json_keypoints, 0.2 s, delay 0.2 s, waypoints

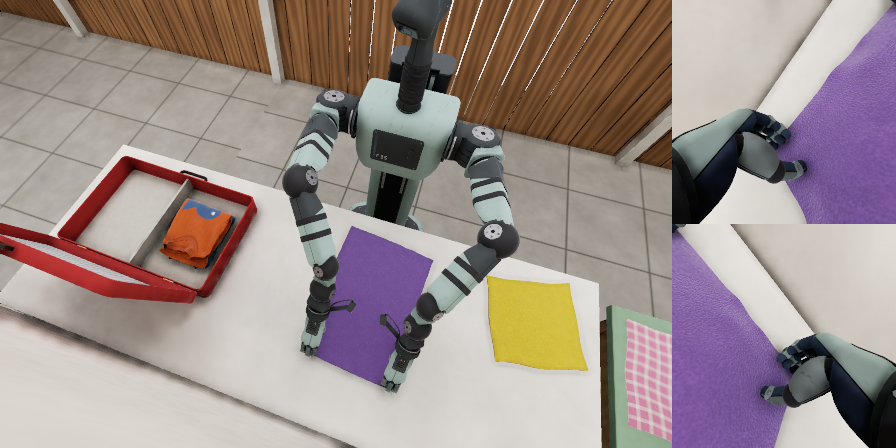R 663 -53 15, 5 2 -100, 100 0 5, 37, tips 12 13 105, 18 63 105, 3 63 106, -10 64 102. L 673 167 15, 5 0 -100, -100 8 -5, 36, tips 12 -15 104, 18 -64 105, 3 -64 105, -11 -64 102. Base. Camera 828 67 1082, -46 -16 -87, -33 94 0
{"right": {"points": [656.4, -55.2, 135.0, 633.9, -53.3, 13.6, 691.3, -53.5, 16.6], "thumb": [11.9, 13.4, 104.5], "index": [17.7, 63.3, 105.4], "middle": [3.3, 63.4, 105.5], "ring": [-10.3, 64.1, 102.1]}, "left": {"points": [666.7, 168.0, 135.0, 645.1, 169.8, 13.6, 701.0, 165.1, 16.6], "thumb": [12.3, -15.1, 104.2], "index": [17.6, -63.6, 104.9], "middle": [3.1, -64.0, 105.3], "ring": [-10.6, -64.2, 102.2]}, "base": [0.0, 0.0, 0.000]}

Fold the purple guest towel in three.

{"right": {"points": [653.6, -55.2, 130.4, 635.4, -54.0, 9.5, 682.7, -54.1, 11.6], "thumb": [12.3, 18.9, 104.6], "index": [17.7, 58.3, 105.4], "middle": [3.3, 57.4, 105.5], "ring": [-10.3, 59.1, 102.1]}, "left": {"points": [664.0, 167.9, 132.3, 646.2, 169.5, 11.2, 694.4, 165.3, 13.8], "thumb": [12.2, -18.5, 104.2], "index": [17.6, -59.6, 104.9], "middle": [3.1, -59.0, 105.3], "ring": [-10.6, -59.2, 102.2]}, "base": [0.6, 0.0, 0.000]}
